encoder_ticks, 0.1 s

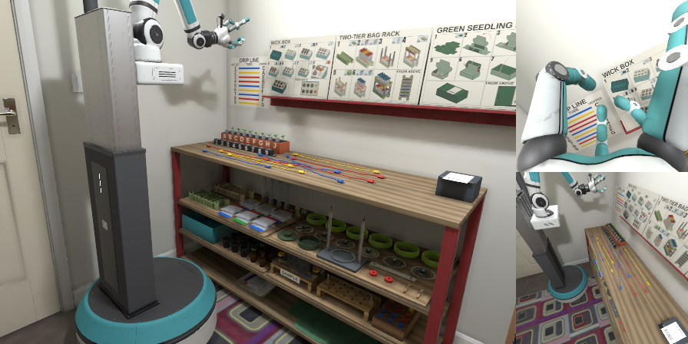R joints -18 8 140 -151 74 -24, 628 79 1401, 96 -17 21, 17 -21 -96, 39, tips 0 -28 133, 113 -37 129, 17 22 133, -17 22 133, -113 -37 129. Torso joints 863. Base. Camera -596 -1256 1173, 69 67 -27, 70 -71 2
1839,2142,3640,331,2891,1770,39,0,-28,133,113,-37,129,17,22,133,-17,22,133,-113,-37,129,863,0,0,2048

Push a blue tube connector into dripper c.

1838,2144,3638,331,2891,1769,40,0,-28,133,113,-37,129,17,22,133,-17,22,133,-113,-37,129,863,-8,32,2057
